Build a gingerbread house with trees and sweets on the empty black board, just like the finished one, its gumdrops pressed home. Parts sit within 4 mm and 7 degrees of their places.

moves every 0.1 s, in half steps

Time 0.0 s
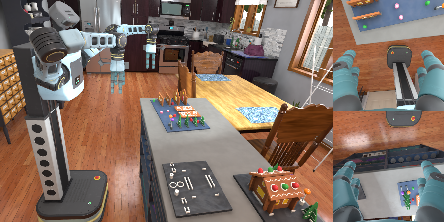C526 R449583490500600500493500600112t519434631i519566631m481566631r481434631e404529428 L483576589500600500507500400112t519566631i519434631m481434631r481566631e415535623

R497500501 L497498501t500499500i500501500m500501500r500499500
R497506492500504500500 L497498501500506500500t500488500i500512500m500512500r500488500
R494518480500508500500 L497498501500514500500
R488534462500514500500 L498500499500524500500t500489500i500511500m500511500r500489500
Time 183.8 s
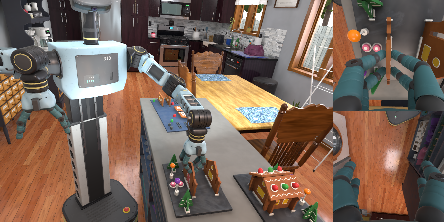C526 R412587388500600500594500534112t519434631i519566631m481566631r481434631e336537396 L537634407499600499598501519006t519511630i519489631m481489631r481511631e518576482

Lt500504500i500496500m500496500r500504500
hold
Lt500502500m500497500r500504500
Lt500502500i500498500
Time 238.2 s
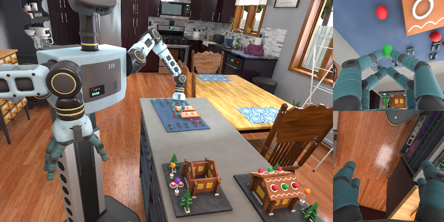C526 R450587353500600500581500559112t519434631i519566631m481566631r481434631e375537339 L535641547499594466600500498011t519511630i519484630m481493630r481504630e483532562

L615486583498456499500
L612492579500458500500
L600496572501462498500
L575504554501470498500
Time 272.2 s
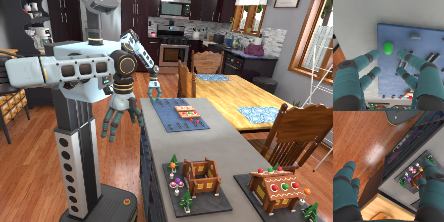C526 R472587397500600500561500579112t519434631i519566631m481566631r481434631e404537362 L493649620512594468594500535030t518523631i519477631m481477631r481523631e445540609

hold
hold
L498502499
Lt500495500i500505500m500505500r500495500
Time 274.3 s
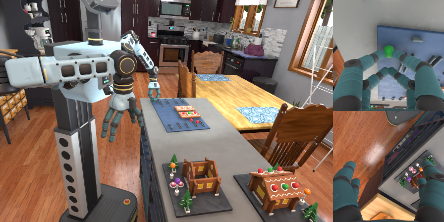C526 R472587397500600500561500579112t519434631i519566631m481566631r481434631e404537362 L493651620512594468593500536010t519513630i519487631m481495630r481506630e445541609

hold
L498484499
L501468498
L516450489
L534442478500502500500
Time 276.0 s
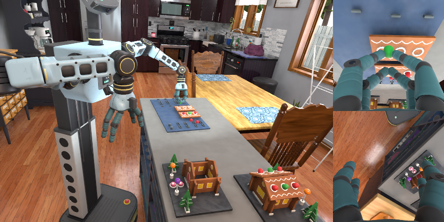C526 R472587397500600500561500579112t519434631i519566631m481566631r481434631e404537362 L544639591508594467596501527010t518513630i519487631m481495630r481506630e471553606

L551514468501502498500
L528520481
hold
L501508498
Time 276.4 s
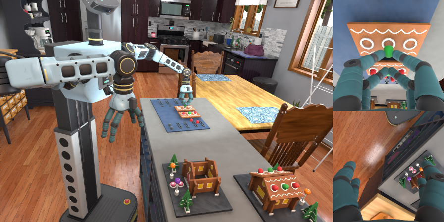C526 R472587397500600500561500579112t519434631i519566631m481566631r481434631e404537362 L551642587508594467597501526010t518513631i519487631m481495630r481506630e477558604

L498502499
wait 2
L498500499
L496502500501500498500
L496504500
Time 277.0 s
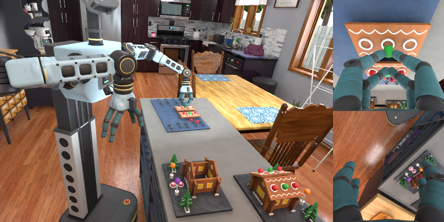C526 R472587397500600500561500579112t519434631i519566631m481566631r481434631e404537362 L551643587509594467597500526010t518513631i519487631m481495630r481506630e477559604

L495506502
L496508500
L496510500
L498510499
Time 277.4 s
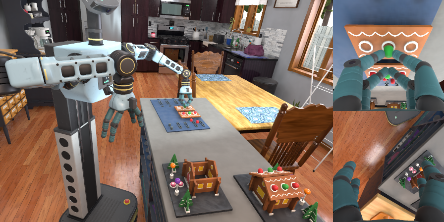C526 R472587397500600500561500579112t519434631i519566631m481566631r481434631e404537362 L551644587509594468597500526010t518513631i519487631m481495630r481506630e477559604

L498510499
hold
L497504501503498499500
L498498499500500500500
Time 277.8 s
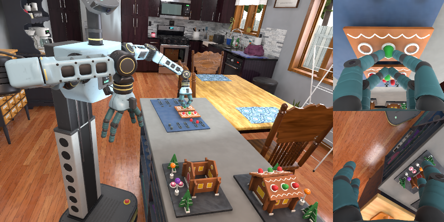C526 R472587397500600500561500579112t519434631i519566631m481566631r481434631e404537362 L551645587509594468596499526010t518513631i519487630m481495630r481506630e477559603

L498498499500500500500
hold
hold
hold
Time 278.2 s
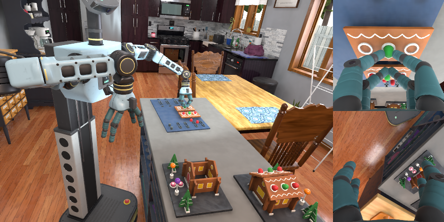C526 R472587397500600500561500579112t519434631i519566631m481566631r481434631e404537362 L551645587509594468596500526010t518513631i519487630m481495630r481506630e477559603

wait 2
L497498501
L498496499499500502500
hold
L498494499497502503500
L498494499
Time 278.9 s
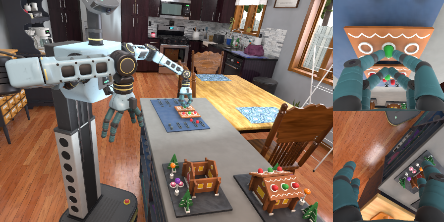C526 R472587397500600500561500579112t519434631i519566631m481566631r481434631e404537362 L551645587508594467597501526010t518513631i519487630m481495630r481506630e477559603

hold
L498498499499500502500
L498502499
L498504499
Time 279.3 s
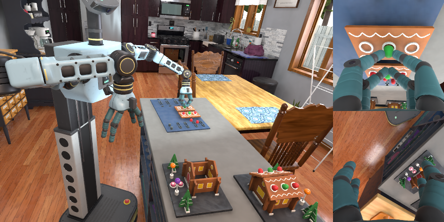C526 R472587397500600500561500579112t519434631i519566631m481566631r481434631e404537362 L551645587507594466597502526010t518513631i519487630m481495630r481506630e478560603

L498506499
hold
hold
hold
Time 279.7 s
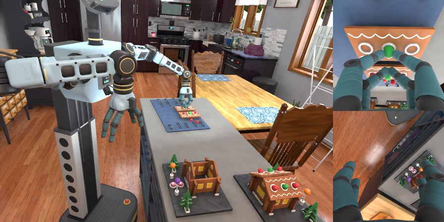C526 R472587397500600500561500579112t519434631i519566631m481566631r481434631e404537362 L551645587507594466597502526010t518513631i519487630m481495630r481506630e478560603

Lt500492497m500513493
L498500499t500496498i500508497m500507497r500493497
Lt500501500i500499500m500499500r500501500
Lt500502500i500497500m500498500r500502500
L498496499t500504500i500496500m500496500r500504500
L498480499t500508500i500492500m500488500r500511500
L494462498t500508500m500488500r500511500
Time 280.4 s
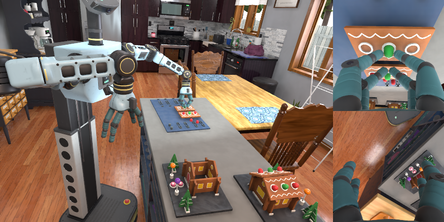C526 R472587397500600500561500579112t519434631i519566631m481566631r481434631e404537362 L551645587507594466597502526020t518518631i519482631m481490630r481511630e478560603

L479464493501500498500t500502500i500497500r500509500
L461478490502500496500m500495500
L464498489r500503500
L475512493
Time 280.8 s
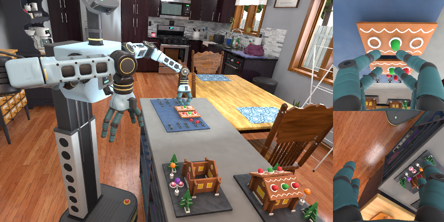C526 R472587397500600500561500579112t519434631i519566631m481566631r481434631e404537362 L547641586508594467597500526026t518521631i519479631m481480631r481519630e473555605

L489518495r500501501
L496520498
L496522498500500500500
L494524499t500501501
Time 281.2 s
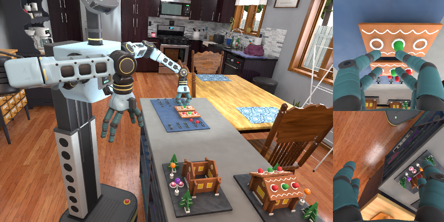C526 R472587397500600500561500579112t519434631i519566631m481566631r481434631e404537362 L546642585510594468597499526024t518519630i519479631m481480631r481521631e473555605

L496524500t500502502
hold
L496522498t501502503
Lt501503503
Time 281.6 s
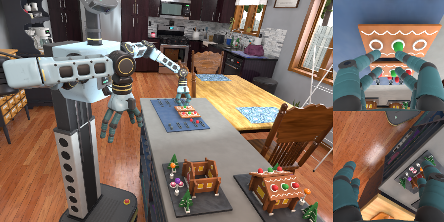C526 R471587396500600500561500579112t519434631i519566631m481566631r481434631e404537362 L546643585511594469596497526024t518519630i519479631m481480631r481521631e473555605

hold
Lt502504503
hold
Lt502504503
L496512500
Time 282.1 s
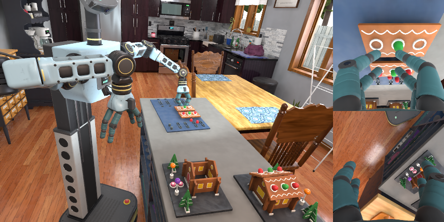C526 R471587396500600500561500579112t519434631i519566631m481566631r481434631e404537362 L546642585511594469597497526024t519519631i519479631m481480631r481521631e473555606

L496492500t501505503
L500472496496496505500t501507502i500498500m500497500r500503499
L508452486496488505500t501507501
L515448471497478501500t500502499r500502500
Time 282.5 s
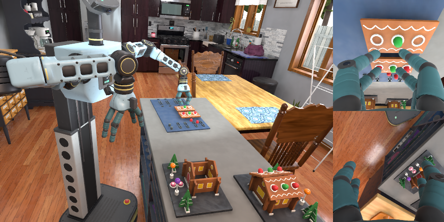C526 R472587397500600500561500579112t519434631i519566631m481566631r481434631e404537362 L547638584510594468596500529033t520527633i519478631m481478631r481523631e472553606

L521466457497466501500t499498498
L527488444498458499500t499497498
L533504438498454499500t499498499
L535512439500452500500
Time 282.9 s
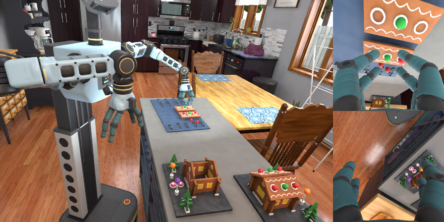C526 R472587397500600500561500579112t519434631i519566631m481566631r481434631e404537362 L551636576517594471586500551030t519524631i519477631m481477631r481523631e472553606

L535514439500452500500
L533512438500452500500
L534510436499452497500
L534512436499452497500
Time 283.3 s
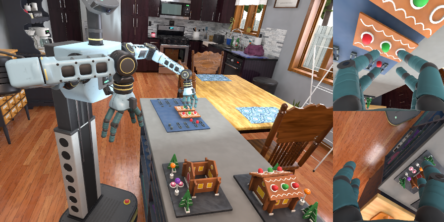C526 R472587397500600500561500579112t519434631i519566631m481566631r481434631e404537362 L558638566524594477569500572030t518523631i519477631m481477631r481523631e477558604

L533512438501452498500
L533512438500452500500
L535512439500450500500
L536510437499450497500
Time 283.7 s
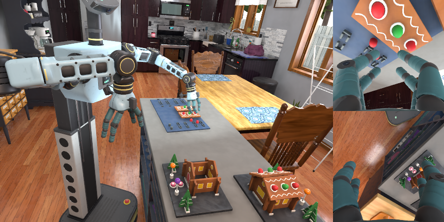C526 R472587397500600500561500579112t519434631i519566631m481566631r481434631e404537362 L564641556529594484547500588030t518523631i519477631m481477631r481523631e482564600

L534510436499450497500
L532510442501456498500
L528508451501462498500
L521508461501470498500
